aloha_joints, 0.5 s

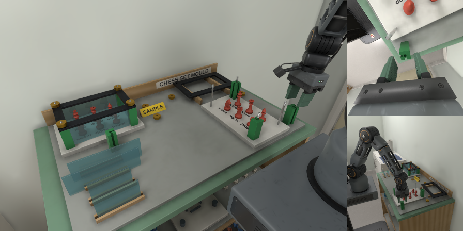R joints 44 27 123 8 33 -128, 334 -246 110, 2 8 -100, 97 -23 0, 42. Torso joints 523. Base. Camera 11 418 495, 70 -41 -58, -52 -85 -1
[0.771, 0.471, 2.143, 0.142, 0.573, -2.228, 0.45, 0.523, 0.000, 0.000, 0.000]

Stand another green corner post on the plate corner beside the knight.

[0.768, 0.579, 2.129, 0.183, 0.491, -2.285, 0.45, 0.523, 0.000, 0.000, 0.000]
